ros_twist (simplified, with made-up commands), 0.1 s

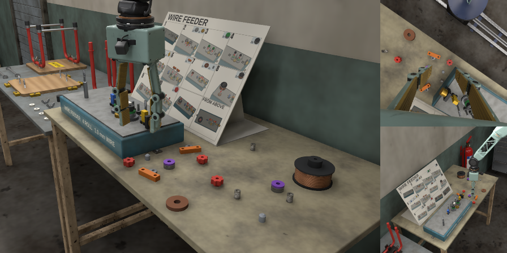R 753 142 958, 0 1 -100, -43 90 1, 82. Base. Camera 309 -644 1308, 57 73 -38, 79 -61 1

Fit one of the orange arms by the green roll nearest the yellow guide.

twist: {linear: {x: -0.044, y: -0.158, z: -0.146}, angular: {x: 0.01, y: -0.09, z: -0.54}}
gripper: {position: 0.082}
cmd_vel: {linear: {x: 0.000, y: 0.000}, angular: {z: 0.00}}
